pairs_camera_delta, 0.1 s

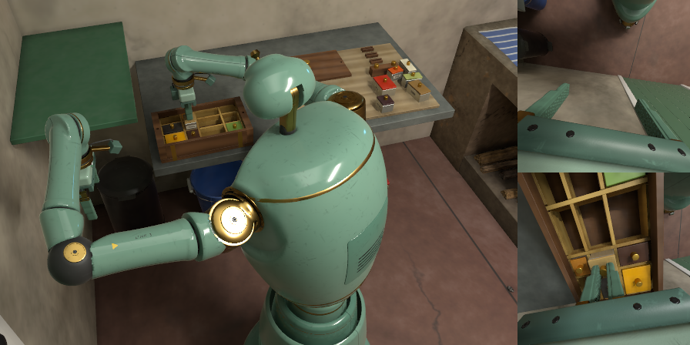R -229 -191 1614, 2 69 72, 26 69 -67, 12. L -404 58 1198, 2 70 72, 18 70 -69, 110. Base. Camera 1124, -2 -69 -72

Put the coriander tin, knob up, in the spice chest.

R: position x=+0 y=+6 z=+6 grip=-12 | L: position x=+0 y=+0 z=+0 | base forward=+0 left=+0 turn_left=+0.0
